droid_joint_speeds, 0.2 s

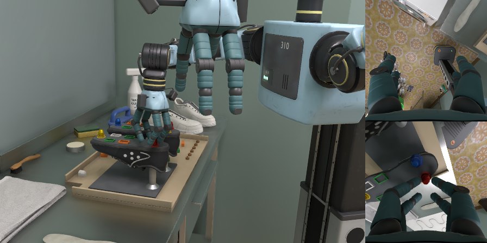R joints 75 39 -79 113 77 -92 -55, 428 -94 1081, 6 5 -100, -61 80 0, 19, tips 18 -18 131, 19 18 131, -19 17 131, -19 -17 131. L joints -11 128 20 93 -52 94 -75, 430 389 1312, 0 0 -100, 0 -100 0, 112, tips 19 66 131, 19 -66 131, -19 -66 131, -19 66 131. Torso joints 838. Base. Camera 574 853 1413, -23 -93 -28, -97 23 3

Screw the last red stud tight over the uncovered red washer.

[0.01, 0.02, -0.02, 0.00, 0.18, 0.08, -1.89, 0.83, 0.000, 0.000, 0.000, 0.000, 0.000, 0.000, 0.000, 0.000, 0.000, 0.000, 0.000, 0.000, 0.00, 0.00, 0.00, 0.01, 0.00, 0.00, 0.00, 0.00, 0.000, 0.000, 0.000, 0.000, 0.000, 0.000, 0.000, 0.000, 0.000, 0.000, 0.000, 0.000, 0.001, 0.000, 0.000, 0.00]
